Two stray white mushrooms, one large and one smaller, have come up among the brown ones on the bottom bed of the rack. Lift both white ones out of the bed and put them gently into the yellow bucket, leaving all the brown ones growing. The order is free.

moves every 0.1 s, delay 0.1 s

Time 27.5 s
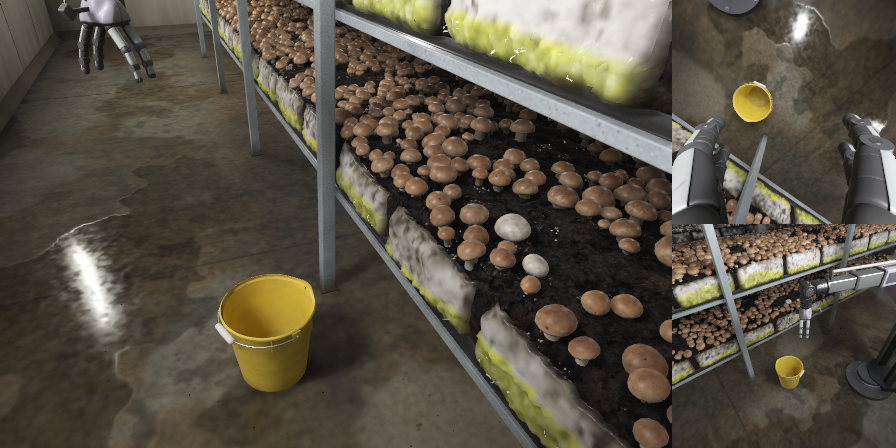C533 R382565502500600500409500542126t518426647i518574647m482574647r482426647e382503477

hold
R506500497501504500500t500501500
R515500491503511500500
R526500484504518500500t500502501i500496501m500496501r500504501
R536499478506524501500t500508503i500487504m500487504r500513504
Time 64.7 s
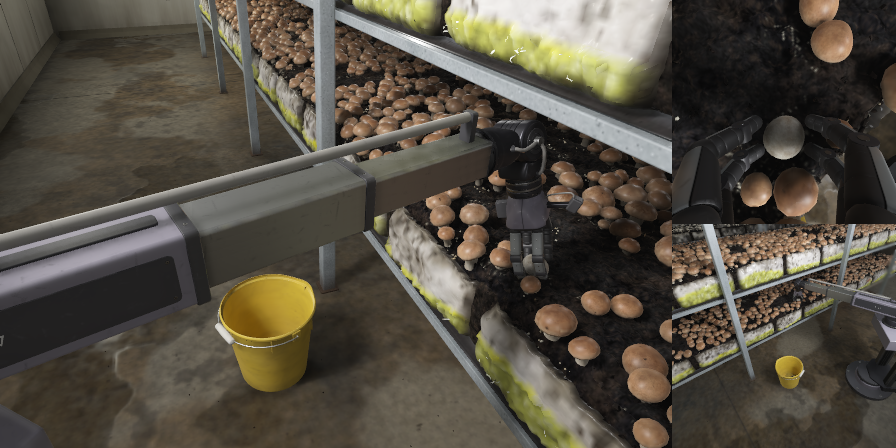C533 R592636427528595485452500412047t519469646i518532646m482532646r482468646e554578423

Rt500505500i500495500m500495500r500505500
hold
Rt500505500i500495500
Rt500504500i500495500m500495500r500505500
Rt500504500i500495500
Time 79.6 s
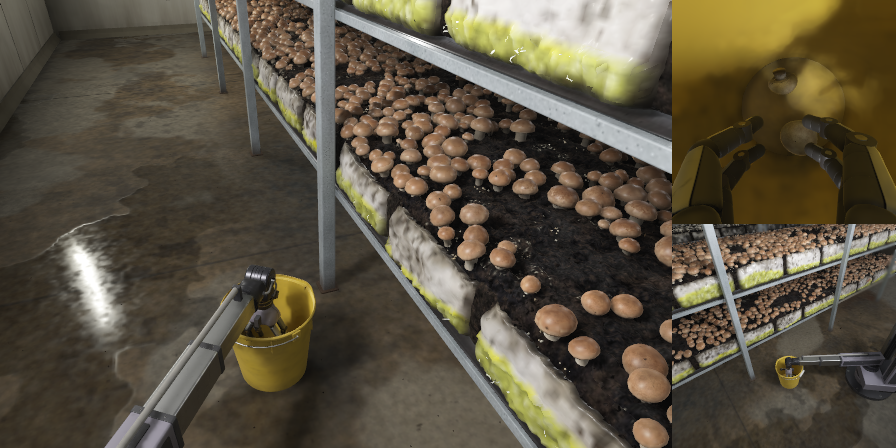C533 R444773508500600500595500470048t518467647i518531646m482535647r482466646e437711484

Rm500503500r500496500
hold
hold
Ri500501500
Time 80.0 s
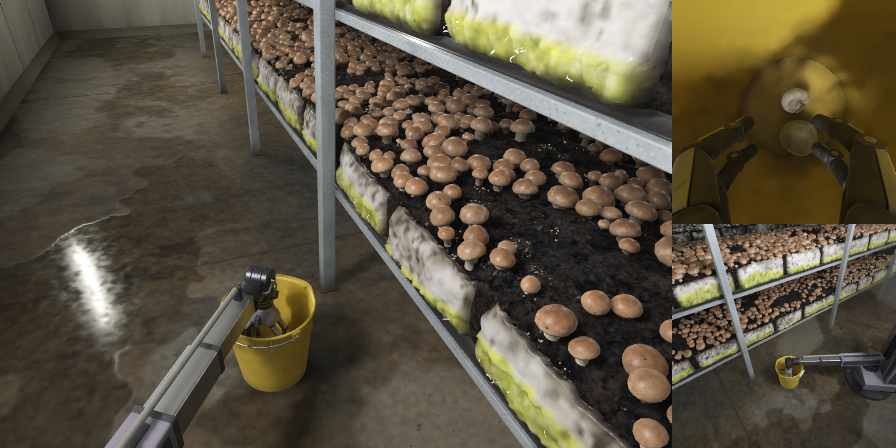C533 R444773508500600500595500470064t518460646i518540647m482541647r482460647e437711484

R500497500
R500493500e500493500
R500488500e500488500
R500485500e500485500
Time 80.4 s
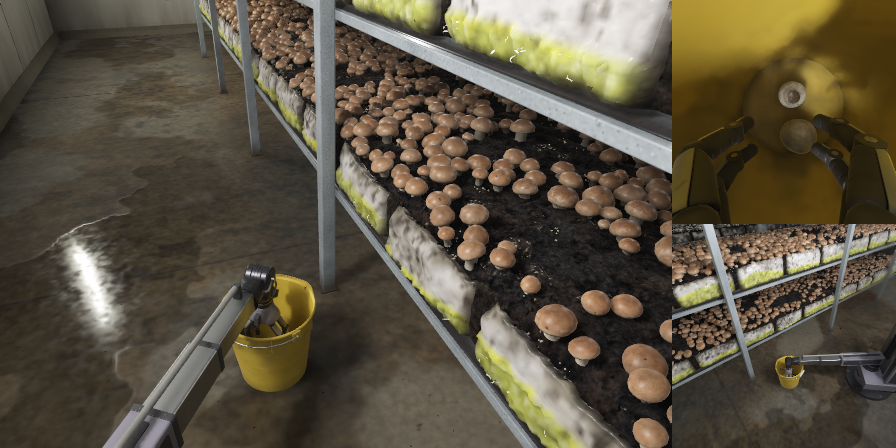C533 R444771508500600500595500470065t518460646i518540647m482541647r482460647e437710484

R500480500e500481500
R500476500e500479500
R500472500e500477500
R500471500e500478500
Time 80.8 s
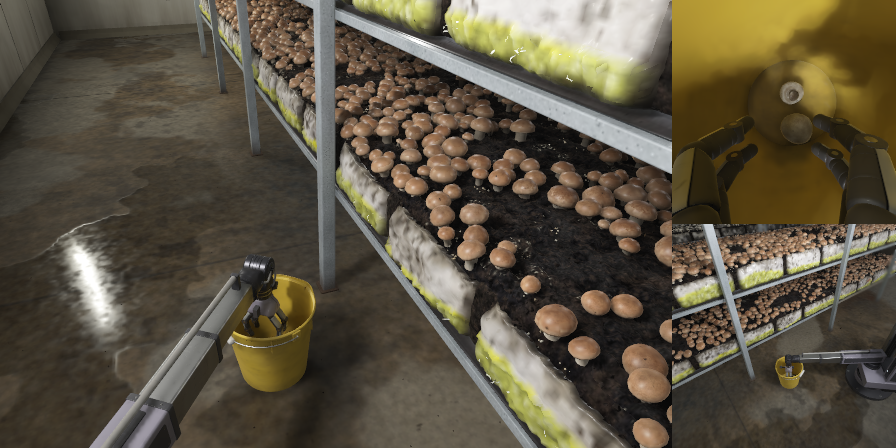C533 R444761508500600500595500470065t518460646i518540647m482541647r482460647e437699484

R500470500e500477500
R500472500e500478500
R500470500e500478500
R499470500e500478500
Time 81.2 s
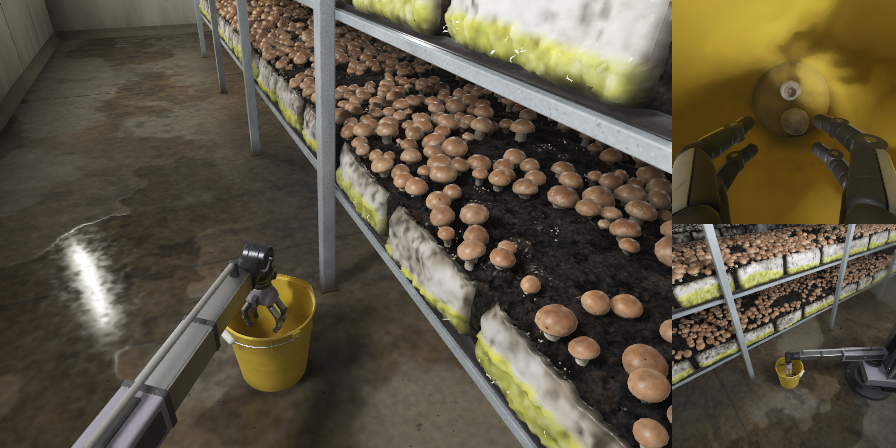C533 R444752508500600500595500470065t518460646i518540647m482541647r482460647e437692484

R499471500e500478500
R500471500e501478500
R500470500e501477500
R500471500e501478500
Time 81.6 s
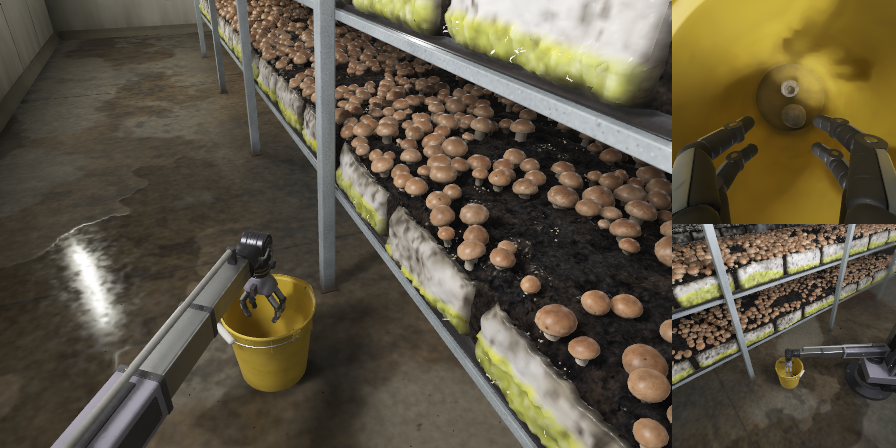C533 R444742508500600500595500470065t518460646i518540647m482541647r482460647e436682484

R500470500e501478500
R500471500e501478500
R500471500e501478501
R500472500e501478501
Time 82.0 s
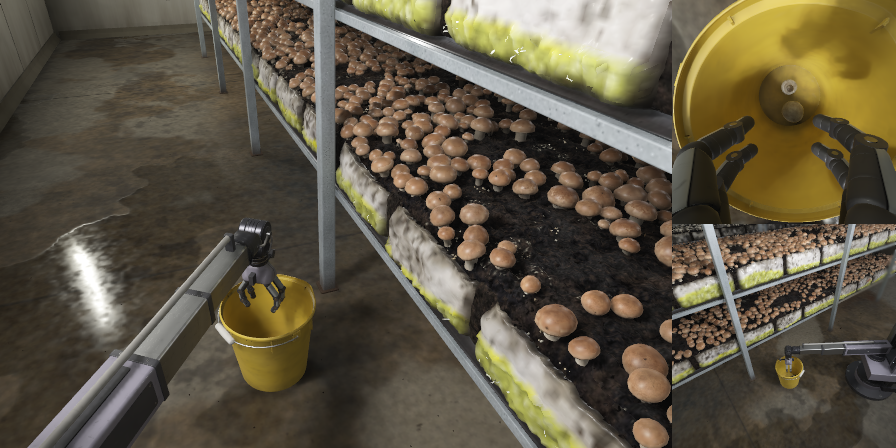C533 R444732508500600500595500470065t518460646i518540647m482541647r482460647e437672484

R500471500e501478501
R500472500e501478501
R500471500e501478501
R500471500e501478501
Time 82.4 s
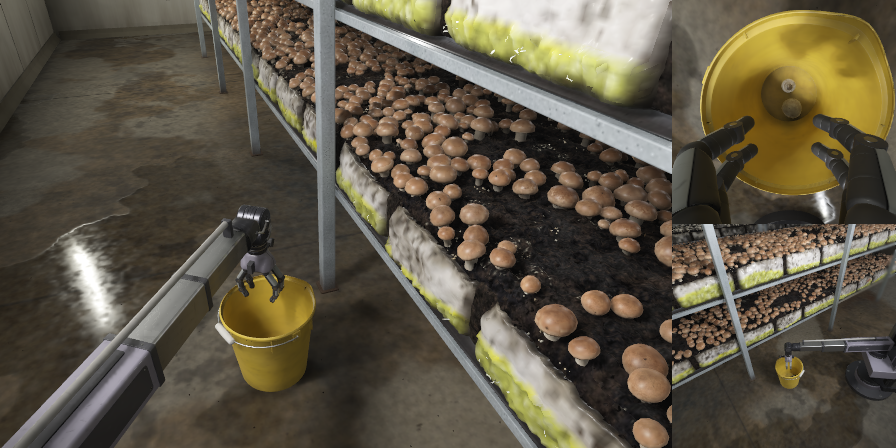C533 R444721508500600500595500470065t518460646i518540647m482541647r482460647e437659484

R500471500e501478501
R500471500e501478501
R500471500e501478501
R500473500e501478501
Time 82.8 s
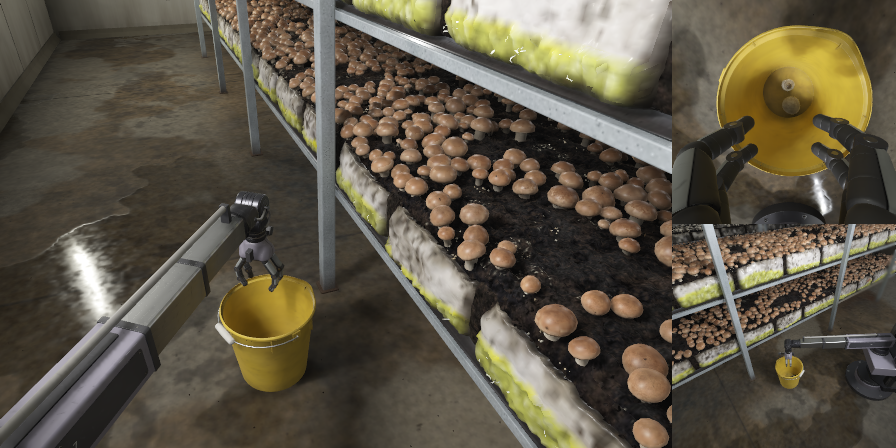C533 R444712508500600500595500470065t518460646i518540647m482541647r482460647e437652484

R500477500e501478501
R500482500e501482501
R500490500e500490501
hold
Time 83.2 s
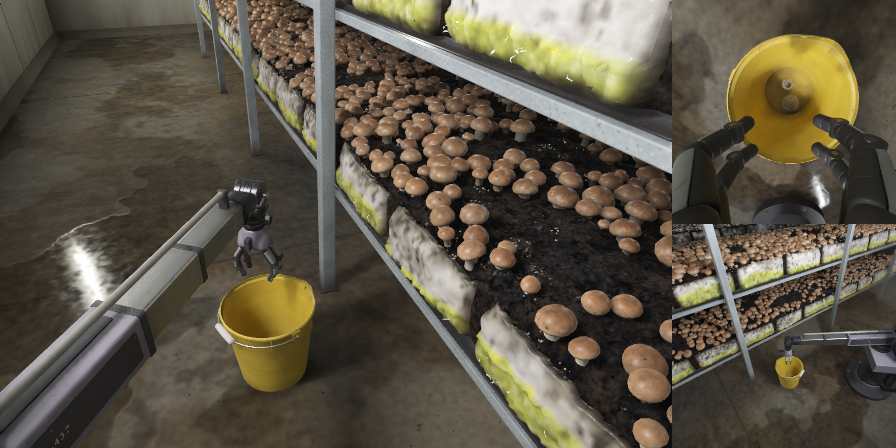C533 R444704508500600500595500470065t518460646i518540647m482541647r482460647e437643484

hold
hold
hold
hold
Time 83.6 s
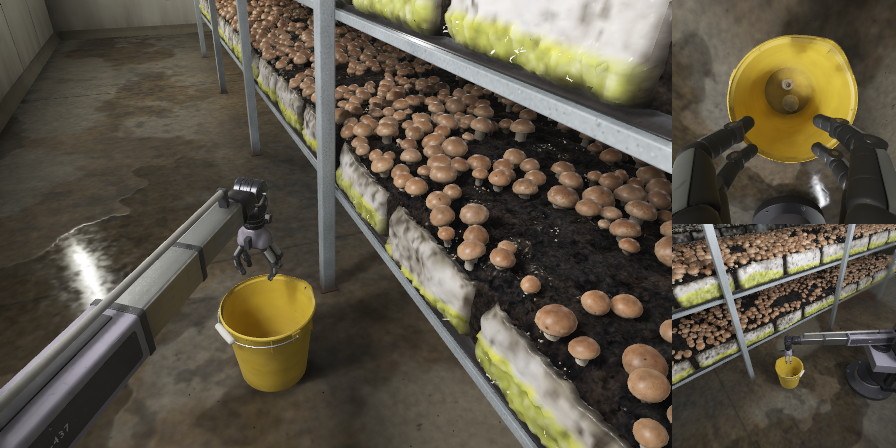C533 R444703508500600500595500470065t518460646i518540647m482541647r482460647e437642484

hold
hold
hold
hold
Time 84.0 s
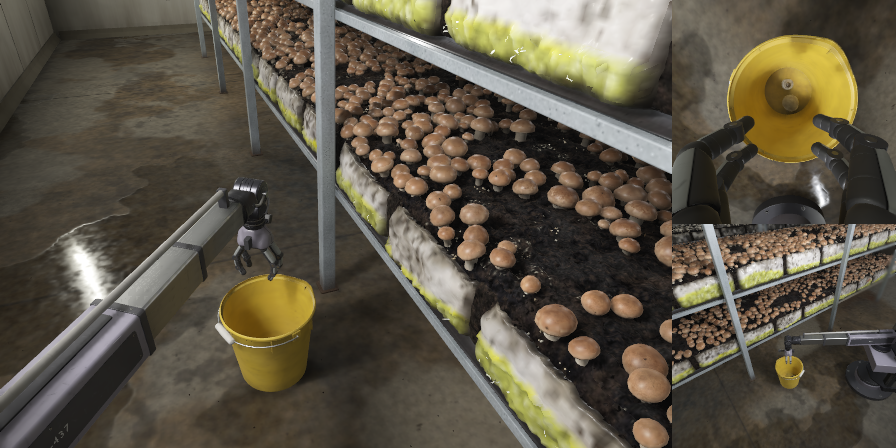C533 R444703508500600500595500470065t518460646i518540647m482541647r482460647e437642484

done
